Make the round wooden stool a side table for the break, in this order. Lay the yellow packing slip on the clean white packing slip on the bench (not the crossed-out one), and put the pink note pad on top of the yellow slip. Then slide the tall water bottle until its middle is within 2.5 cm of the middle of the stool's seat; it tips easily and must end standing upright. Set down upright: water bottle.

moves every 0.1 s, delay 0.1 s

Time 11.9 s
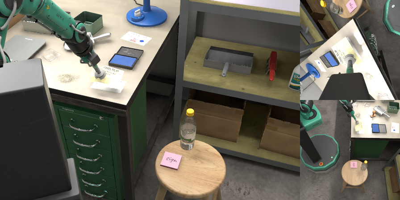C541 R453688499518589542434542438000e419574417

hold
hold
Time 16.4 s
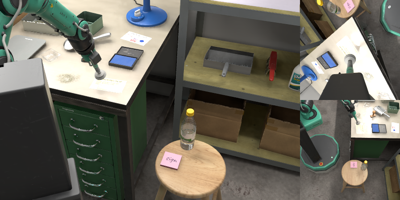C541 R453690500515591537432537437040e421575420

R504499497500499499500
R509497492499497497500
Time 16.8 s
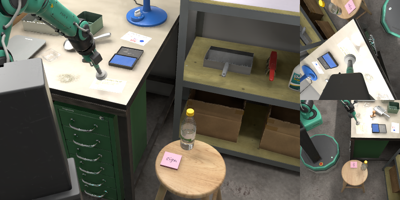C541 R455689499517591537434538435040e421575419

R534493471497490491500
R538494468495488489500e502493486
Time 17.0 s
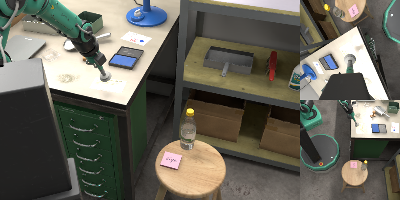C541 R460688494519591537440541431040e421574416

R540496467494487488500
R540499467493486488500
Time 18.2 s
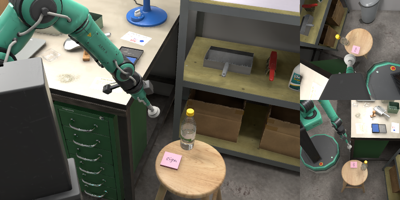C541 R504705462537589526508525404040e440581417

R511529499497493496500
R510533500496493496500
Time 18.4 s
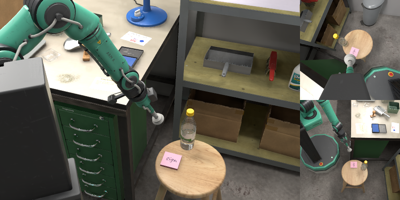C541 R508712461538589526515522404040e445585420

R510542503496491496500
R509550505496490496500
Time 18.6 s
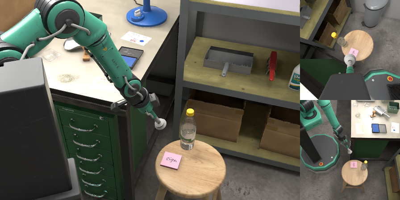C541 R510718462539588526521518404040e450590423

R509553506496490497500
R509553507496490497500
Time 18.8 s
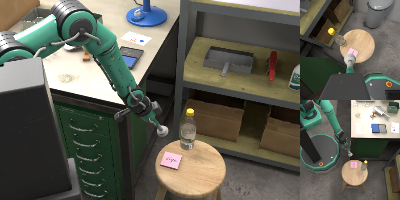C541 R512729463539588526529515405040e456598426

R509553507495490497500
R509549506495490498500
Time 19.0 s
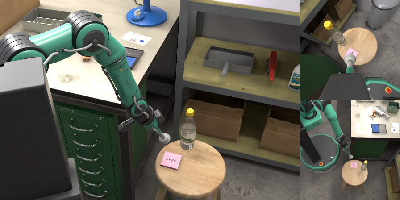C541 R514741464539588526536511407040e461608430

R508543505496491498500
R506533504497494498500
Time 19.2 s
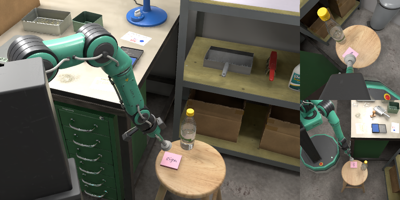C541 R516752466538589525543507410040e465618433

R503522503498496499500
R502511502499497499500
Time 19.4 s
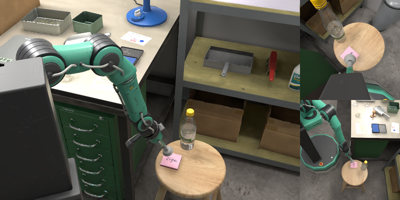C541 R518760466538589524548504412040e468625434

hold
R500500500
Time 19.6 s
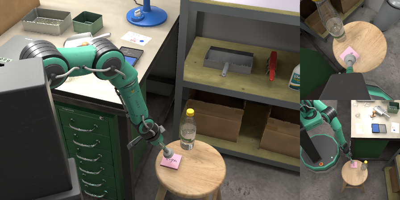C541 R519763467538589524550503413040e468628435

hold
hold
R500501501499500501500
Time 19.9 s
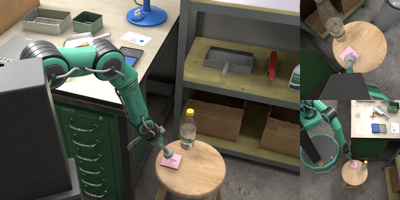C541 R519763467538589525550503413040e468629435

R501504501498500503500
R502508502496500506500
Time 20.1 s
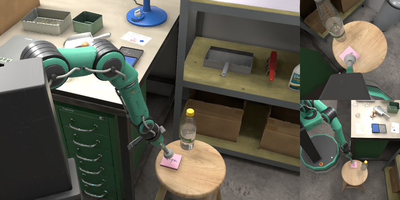C541 R519763467537590524550502413040e468629435

R503513503495500509500
R504516505493500511500
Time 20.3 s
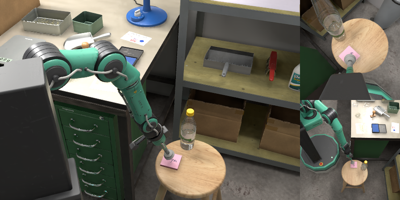C541 R520766468532592521550502413040e469630435

R504518504492500511460
R504517503494500509500
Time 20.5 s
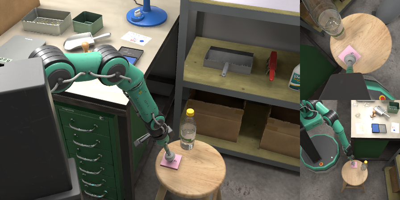C541 R521769469524596516550502413040e471634436

R503516502496500506500
R502513501498500503500
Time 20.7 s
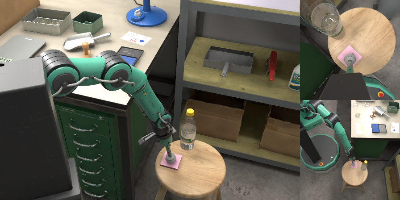C541 R522773469518598512549501413000e472640438

R501509501499500501500
R500504501
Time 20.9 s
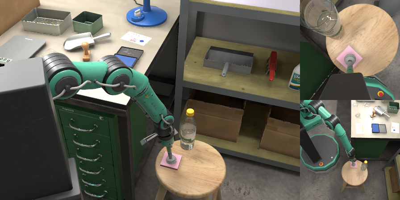C541 R522776469516598510549501413000e473644438

hold
hold
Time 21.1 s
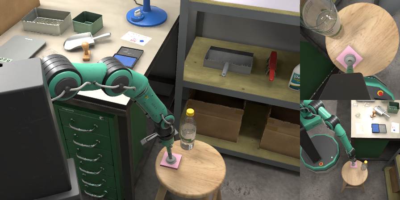C541 R522776469515598509549501413000e473645438

hold
hold
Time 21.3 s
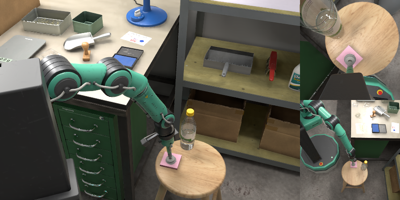C541 R522776469514599508549500413000e473646438

hold
R501498500
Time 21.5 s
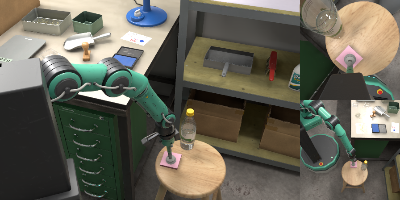C541 R522776469513599509549501413000e473646438

R501491500502500496500
R499479499503500495500
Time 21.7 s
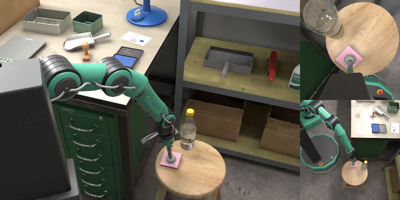C541 R522775469515598510549501413000e473645438

R497466499503500495500
R496456498505500493500
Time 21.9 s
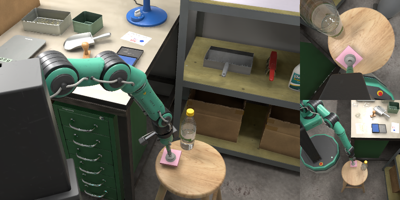C541 R521769469519597512549501413000e472640438

R493452497507500490500
R493451495507499489500
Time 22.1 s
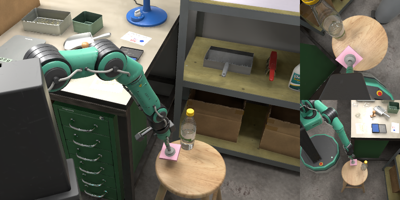C541 R520759468525595517550502413000e470630436

R492452495506499490500
R493451495505500491500
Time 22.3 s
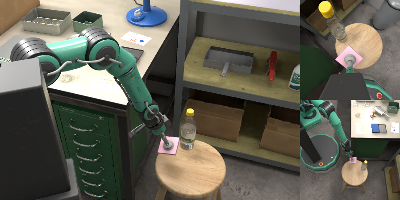C541 R518749467533592522551502414000e466619434

R492449495504500493500
R492448495502499497500
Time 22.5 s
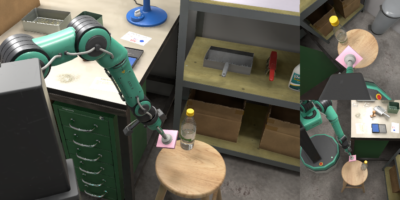C541 R516738465539588525551502414000e462610431

R492448495
R491448495499499501500
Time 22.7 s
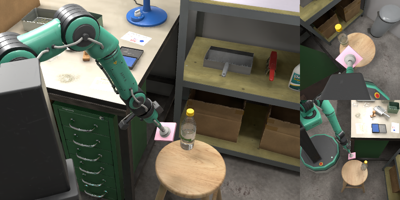C541 R513727464541587527551502414000e457600427

R490450496
R491460499499499501500
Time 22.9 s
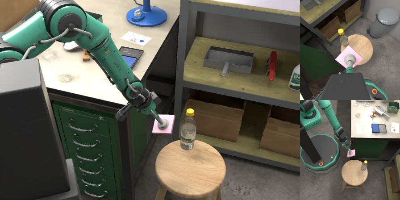C541 R511715463540588527552502415000e451592423

R493472501
R494479502499500502500
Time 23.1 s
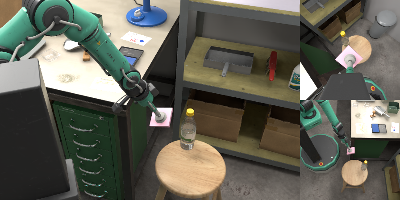C541 R509707462540588527553502415000e445585420

R494480502
R493479502
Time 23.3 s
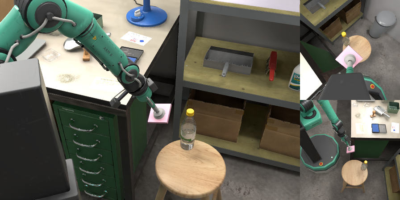C541 R508703462539588526552502415000e442582418

R485471505500499501500
R478461509501498502500
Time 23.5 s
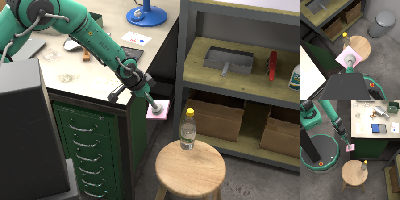C541 R505698462538589526552503415000e439580416

R470461515501497503500
R465468521502497504500
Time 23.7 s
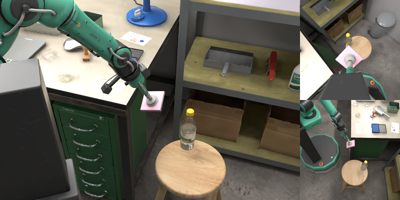C541 R500689464537589528554504416000e432576413

R461480527503498505500
R459490532503498505500
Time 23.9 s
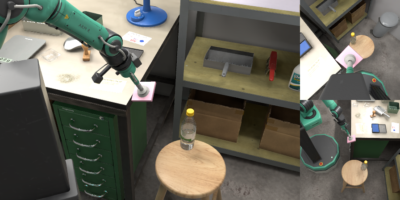C541 R492683469534589530555507417000e426573410

R459499535503497505500
R460504536503497506500
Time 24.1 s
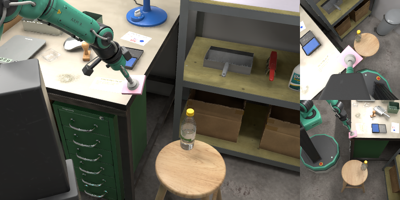C541 R483681476531589532556510418000e422572409

R460508536503497506500
R460508536503497505500
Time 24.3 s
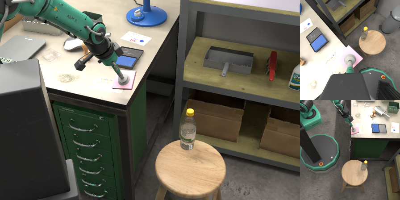C541 R475682484527590535557514419000e422572411

R463507532504497504500
R469506527504498504500
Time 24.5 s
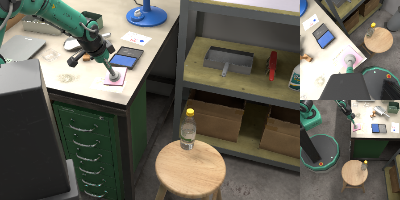C541 R466684491523590537558518421000e421573414

R479505519503498503500
R487503513
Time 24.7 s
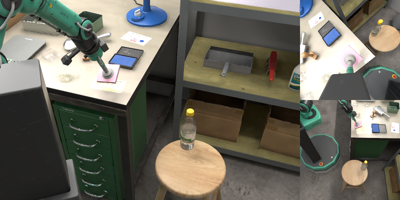C541 R460685496521589540559521422000e421573416

R494501507501500501500
hold
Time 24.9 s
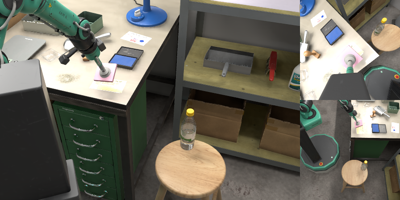C541 R458685498520589541559522423000e420574417

hold
hold
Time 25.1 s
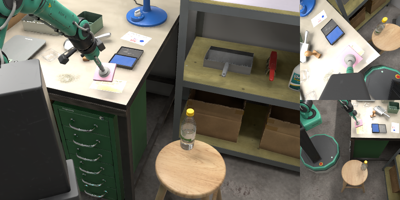C541 R458685498519589541559523422000e420574417

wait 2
R501502503
hold
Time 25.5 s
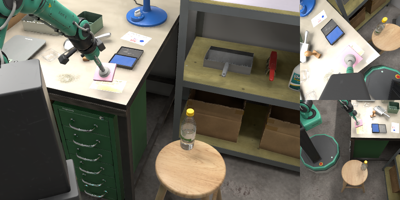C541 R458685498519589541559523422000e420574417

R501501502
hold
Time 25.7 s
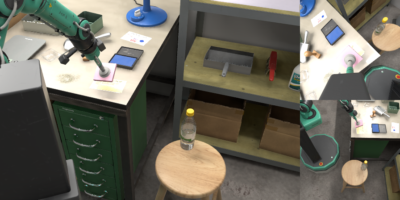C541 R458686499519589541559523423000e421574418

hold
R501503502499500501500
R502507503497500502500
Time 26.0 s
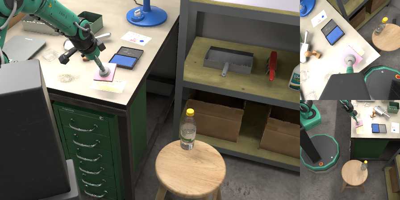C541 R458686499519589541559523423000e421574418

R503512505493500503500
R503517506490500504500
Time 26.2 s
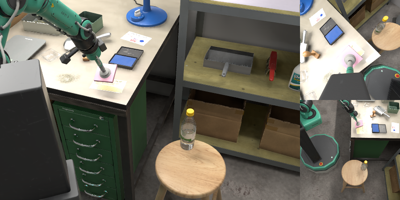C541 R458688499518591538559521422000e421575419

R503520507488500505500
R503522507488500505500
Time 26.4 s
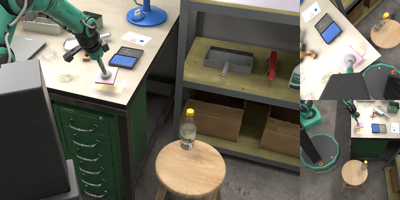C541 R459691500514594530558517420000e424577425

R503522506490500504500
R503519505494500503500
